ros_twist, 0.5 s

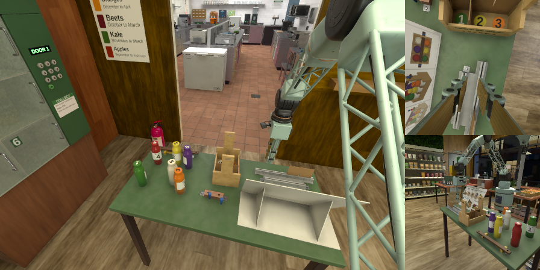R 860 56 154, -1 1 -100, 100 4 0, 26. Base. Camera 66 231 814, 79 20 -57, 24 -97 0

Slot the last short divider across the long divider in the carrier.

twist: {linear: {x: 0.043, y: -0.229, z: -0.022}, angular: {x: 0.00, y: 0.01, z: -0.03}}
gripper: {position: 0.026}
cmd_vel: {linear: {x: 0.000, y: 0.000}, angular: {z: 0.000}}
